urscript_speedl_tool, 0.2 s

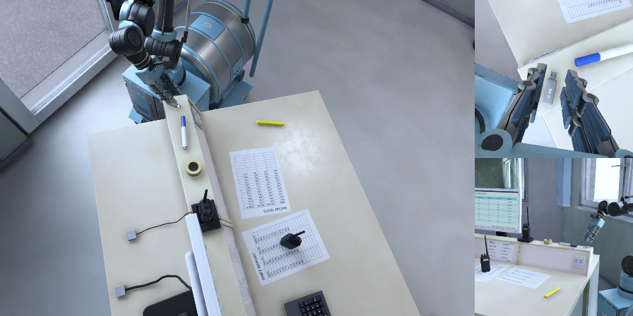R -124 1038 701, 53 82 -20, -36 0 -93, 29. Camera 1983, 11 91 40, 99 -12 0

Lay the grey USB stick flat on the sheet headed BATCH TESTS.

speedl(in_tool([-0.026, 0.000, 0.085, -0.05, 0.02, 0.03]), a=5)
rq_move(193)
